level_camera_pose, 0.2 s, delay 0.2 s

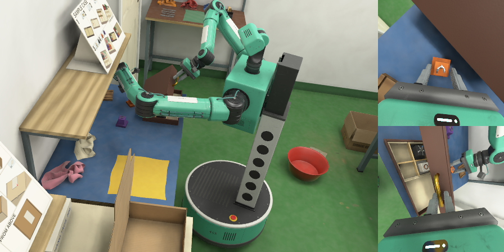R 64 1029 1759, -67 75 4, -74 -67 4, 16. L -180 1180 1747, 28 94 20, 56 1 -83, 50. Base. Camera 2007, 8 61 79, 99 -13 0
R516757690433575504426433504016 L455795687528594520556501417050 B500500500

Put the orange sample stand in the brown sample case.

L455795687528594520556501417000
